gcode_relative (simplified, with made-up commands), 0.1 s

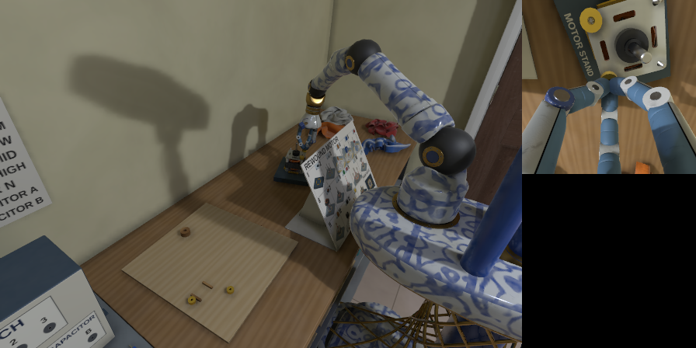R 558 -290 122, 6 11 -99, 89 -45 1, 0, tips 0 -6 147, 7 4 147, -5 4 147. Base. Camera 65 734 681, 49 -69 -53, -82 -58 0

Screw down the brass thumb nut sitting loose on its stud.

G91 G1 X-0.5 Y-0.1 Z-0.1 A0.5 B1.4 C-12.7 S0.0
